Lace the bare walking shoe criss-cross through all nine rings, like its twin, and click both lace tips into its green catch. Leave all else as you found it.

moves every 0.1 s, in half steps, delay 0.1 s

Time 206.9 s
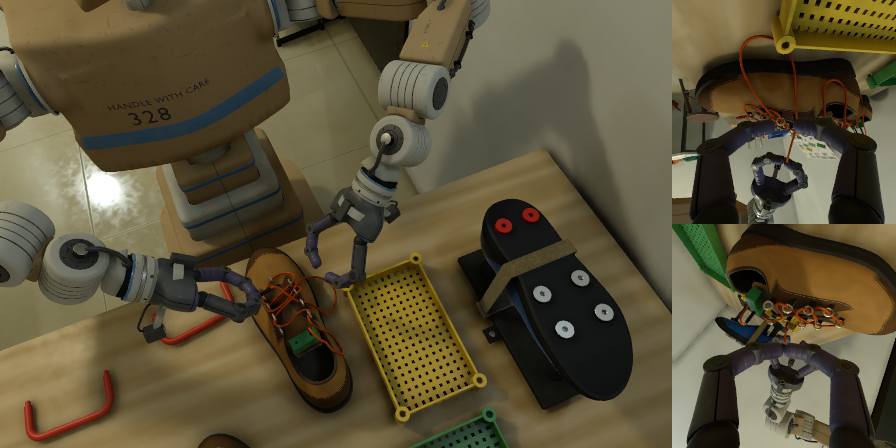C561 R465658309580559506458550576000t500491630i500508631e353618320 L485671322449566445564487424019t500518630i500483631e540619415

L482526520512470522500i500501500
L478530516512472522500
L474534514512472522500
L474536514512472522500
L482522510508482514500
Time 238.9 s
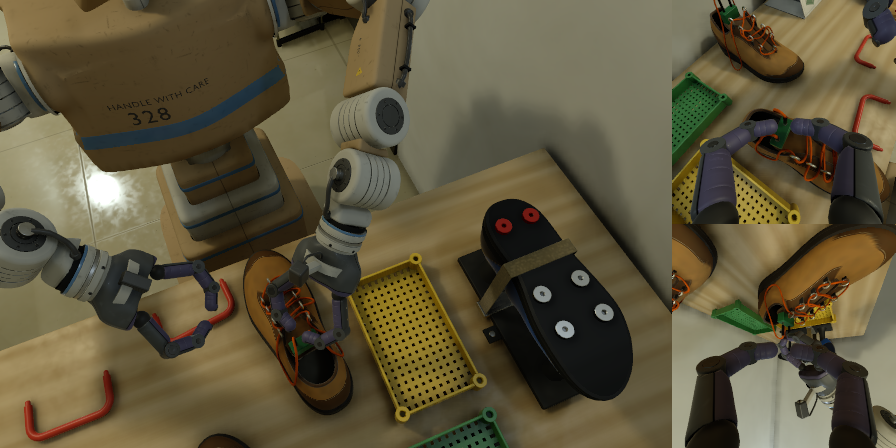C561 R453647298571569489516500599013t500485630i500514631e352609324 L479658295461571442417500556013t500515630i500486631e509600395

L500496504502500498500
hold
hold
L496500500498500500500
L494502496496500500500
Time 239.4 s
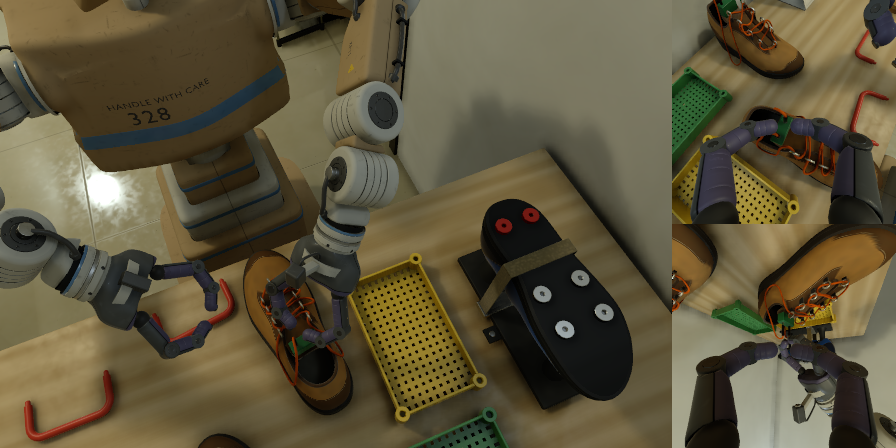C561 R453647298571569489516500599013t500485630i500514631e352609324 L478658295462573443417500556013t500515630i500486631e509600395

L492504494496500500500
L492502494494500500500
hold
hold
L500498502
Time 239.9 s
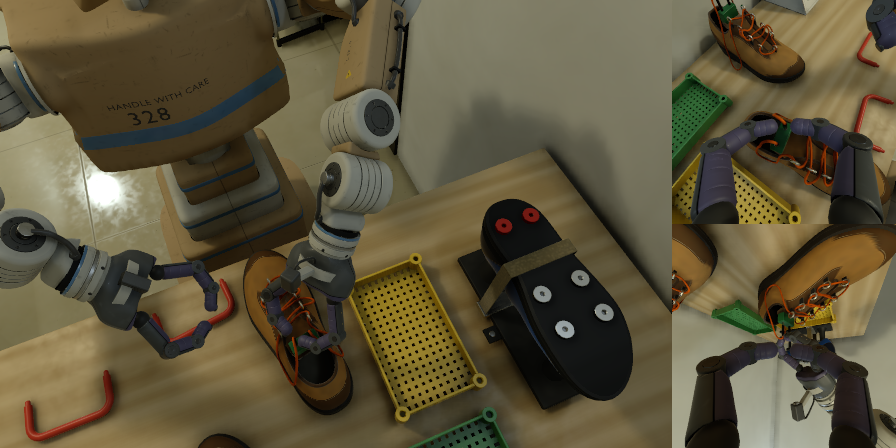C561 R453647298571569489516500599013t500485630i500514631e352609324 L477659293462571441417502556013t500515630i500486631e508601394

hold
Lt500494500i500505500
hold
Lt500495500i500505500
Lt500496500i500505500
Lt500497500i500505500
Lt500496500i500506500
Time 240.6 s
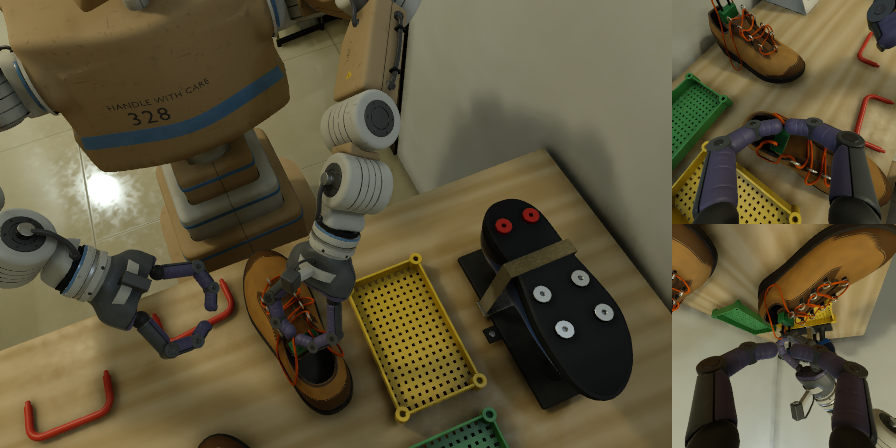C561 R453647298571569489516500599013t500485630i500514631e352609324 L477659293462571441417502556000t500508631i500492632e508601394

Lt500497498i500506496
Lt500490493i500517489
Lt500484487i500525480
Lt500482486i500527478
hold
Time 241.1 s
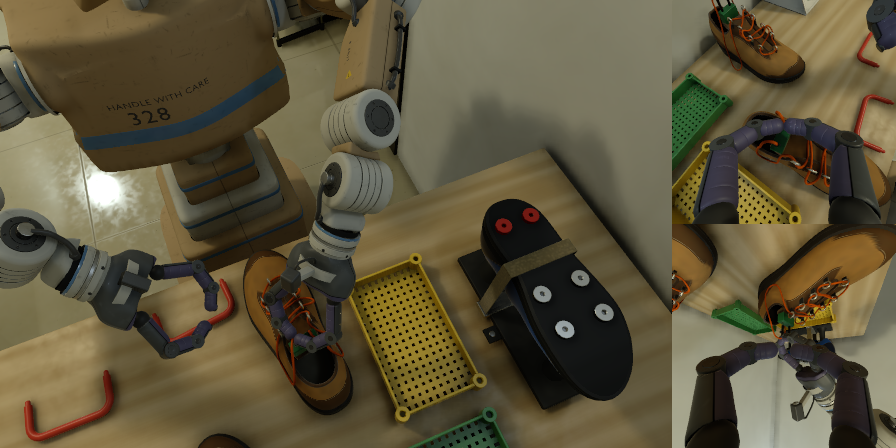C561 R453647298571569489516500599013t500485630i500514631e352609324 L477659293462571441417502556000t500508631i500492632e508601394

hold
L498502502504500500500
L498504500508502498500
L498506500
L498508502
L500508504
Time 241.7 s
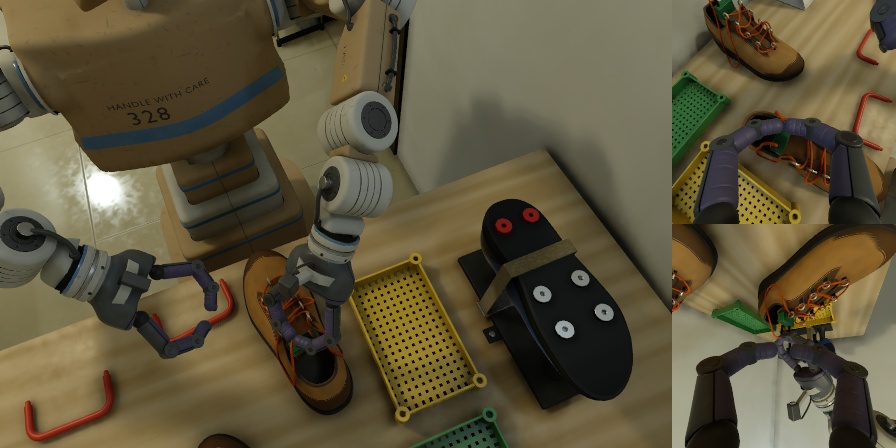C561 R453647298571569489516500599013t500485630i500514631e352609324 L477659293462573443417501556000t500508631i500492632e507602392

L500508504
L500510504
L500512504
L500514504
L500514504
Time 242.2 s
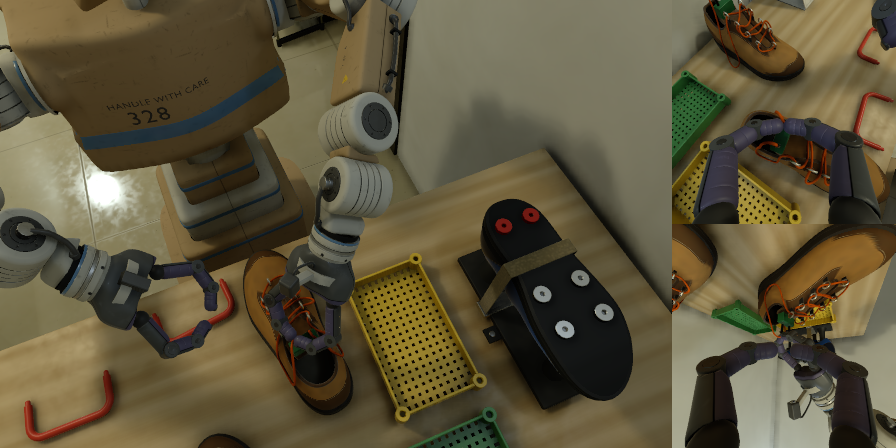C561 R453647298571569489516500599013t500485630i500514631e352609324 L477660293462573443417501556000t500508631i500492632e507602392

L500516504
hold
L498512504
hold
hold
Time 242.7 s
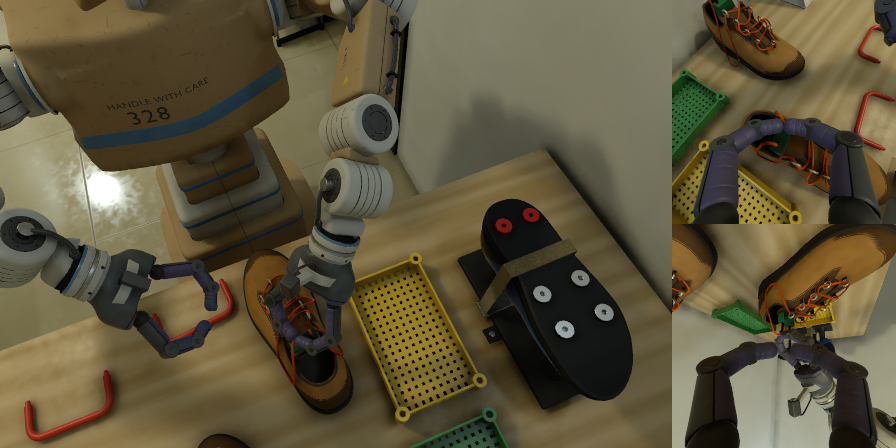C561 R453647298571569489516500599013t500485630i500514631e352609324 L477661293462573443417501556000t500508631i500492632e507602392

hold
L500512502502500502500
hold
L498514502
hold
L498514502504500500500
hold
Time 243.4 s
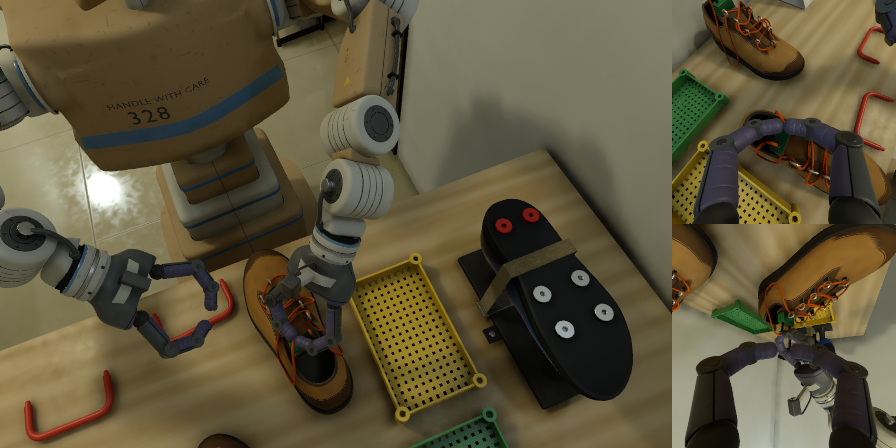C561 R453647298571569489516500599013t500485630i500514631e352609324 L477661293461573443417500556000t500508631i500492632e507603392

hold
L500508502
L500502502
L500498502
L498492502
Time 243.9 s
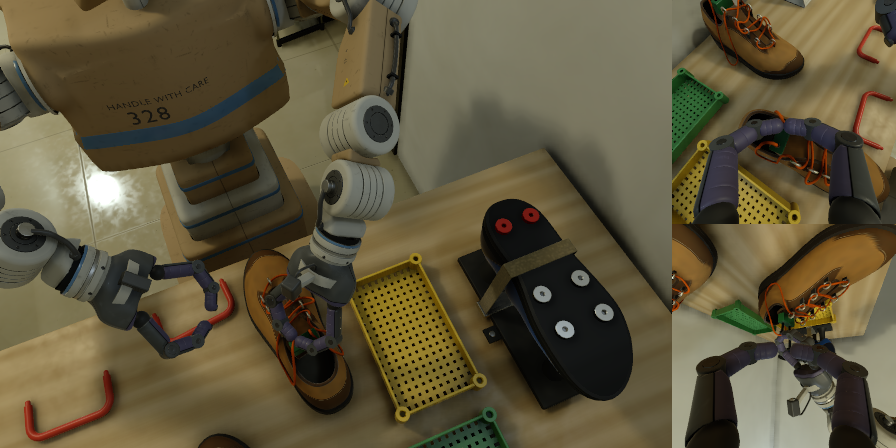C561 R453648298571569489516500599013t500485630i500514631e352609324 L477661293461574445417499556000t500508631i500492632e507603392

hold
hold
hold
hold
hold
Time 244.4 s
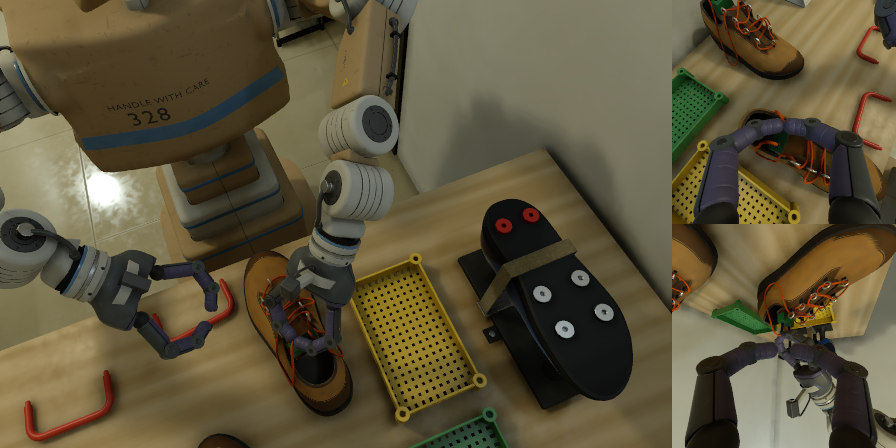C561 R453647298571569489516500599013t500485630i500514631e352609324 L477660293461574445417499556000t500508631i500492632e506602392

hold
L502494504
L502492504
hold
hold
hold
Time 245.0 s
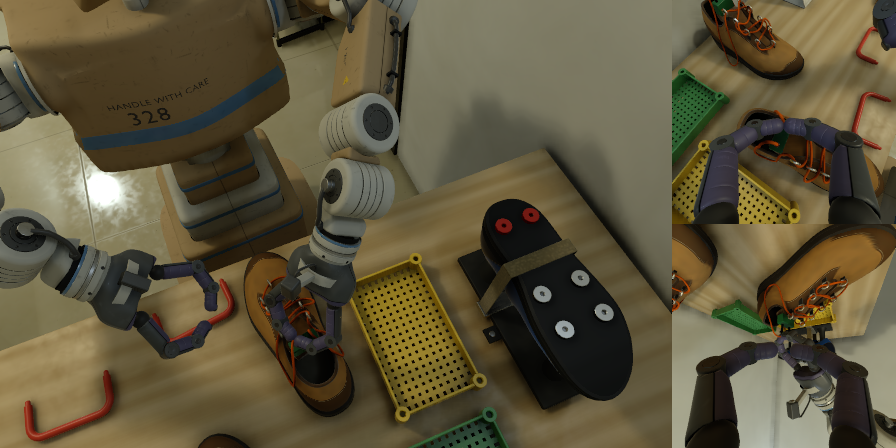C561 R453647298571569489516500599013t500485630i500514631e352609324 L477660293461574445417499556000t500508631i500492632e507602392

hold
hold
hold
L498500504
L498502504
L500506504
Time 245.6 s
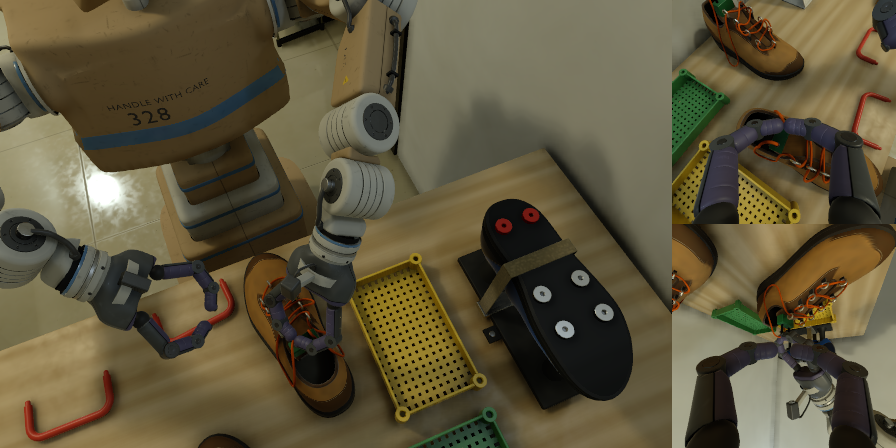C561 R453647298571569489516500599013t500485630i500514631e352609324 L477660293461574444417499556000t500508631i500492632e506602392

L500506504
L500504504
Li500525480
hold
hold
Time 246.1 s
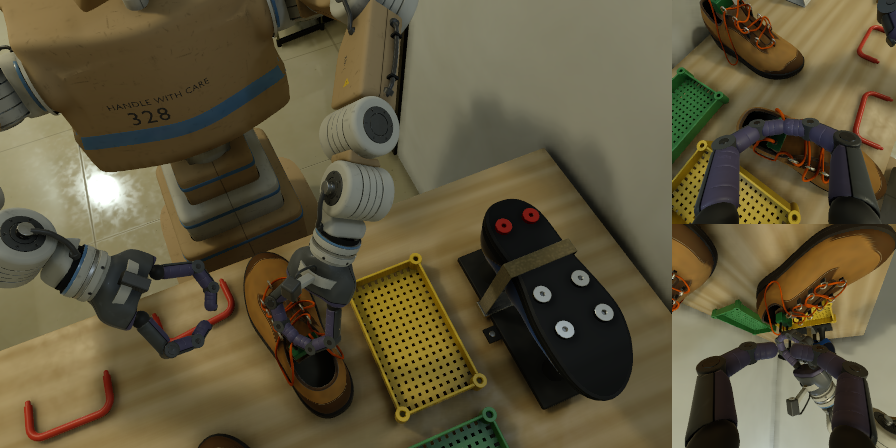C561 R453647298571569489516500599013t500485630i500514631e352609324 L477661293461574445417499556000t500505630i500495630e507603392

Lt500487490i500522483
Lt500499496i500507492
Lt500512501i500490499
Lt500517501i500482501
hold
Lt500507500
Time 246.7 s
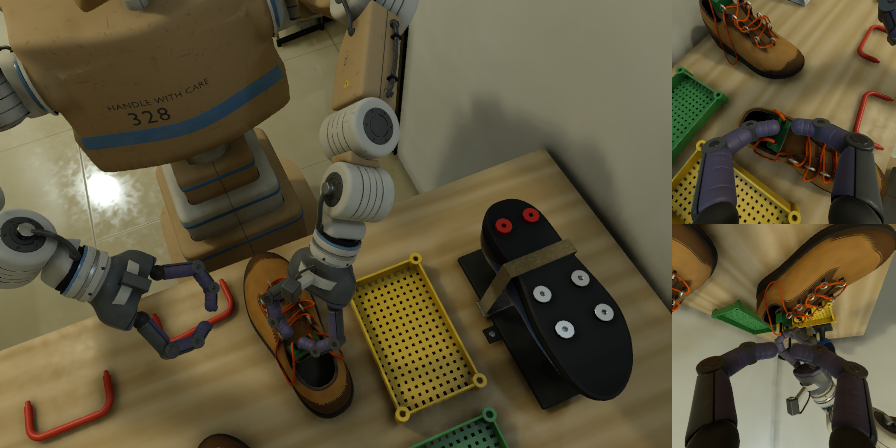C561 R453648298571569489516500599013t500485630i500514631e352609324 L477661293461574445417499556023t500521630i500482630e507603392

Lt500502500
Li500499500
hold
hold
R480492512 L504490510
R448480531 L510478520
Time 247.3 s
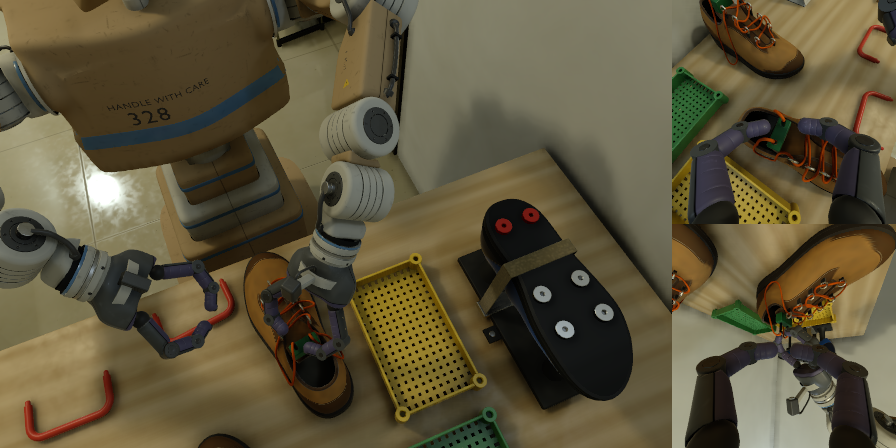C561 R452647298571569489516500599013t500485630i500514631e350609324 L477661293461574445417499556029t500523630i500478631e507602392

R423472545e426490511 L517466532
R415470549 L523462542
R413470551 L531460558e539474545
R413470551 L539458571e549472559
R435478539 L543456581500500500500
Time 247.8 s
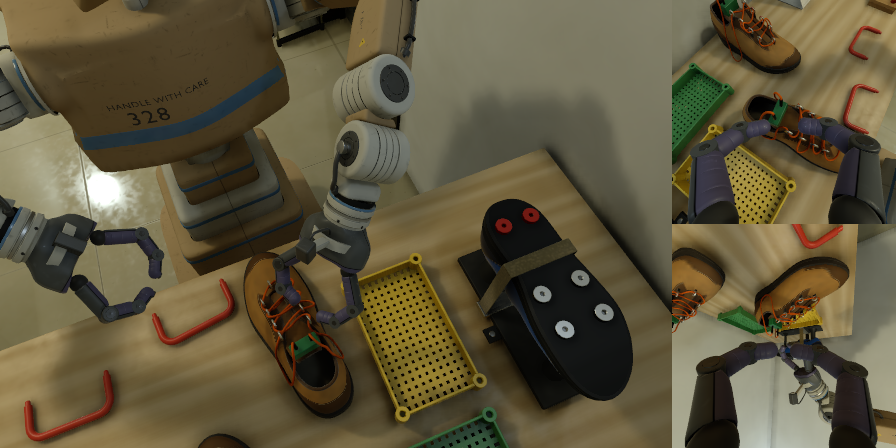C561 R431640310572569488516500599012t500485630i500514631e329608328 L484652305462573444417499556029t500523630i500478631e515595404

R466488523 L547454585
L547456587e545482577
L547456587e549494577
R500496502500500502500 L545456587e545502575
L547452589e541506575
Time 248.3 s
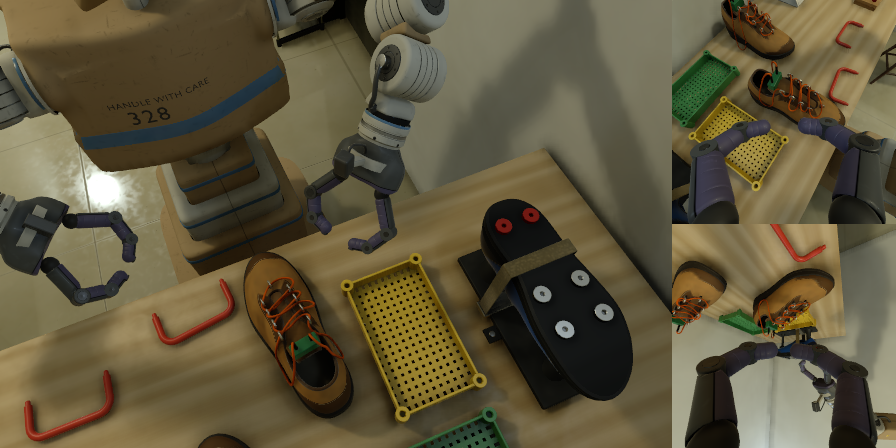C561 R426639312571569489516500599012t500485630i500514631e326608329 L496641327462573443417500556029t500523630i500478631e528590426

L535464569e527508554
R500498502 L519478538
hold
hold
hold
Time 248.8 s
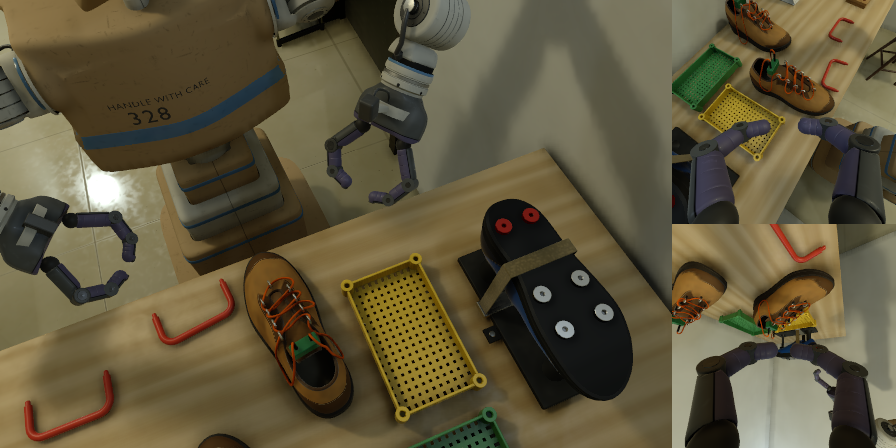C561 R427639312571570489516500599012t500485630i500514631e326608329 L500636335461573444417499556029t500523630i500478631e532591434

hold
hold
hold
hold
hold
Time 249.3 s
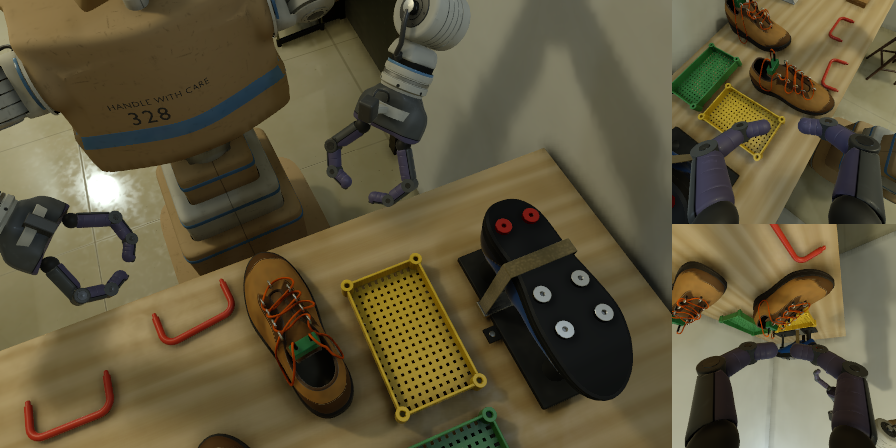C561 R427639312571570489516500599012t500485630i500514631e326608329 L500636335461574444417499556029t500523630i500478631e531591434

hold
hold
hold
hold
hold
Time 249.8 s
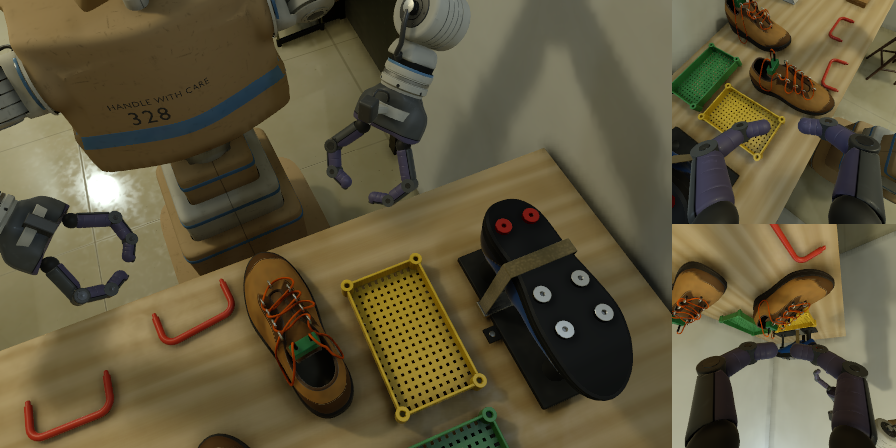C561 R427639312571570489516500599012t500485630i500514631e326608329 L500636335461574444417499556029t500523630i500478631e531591434

done
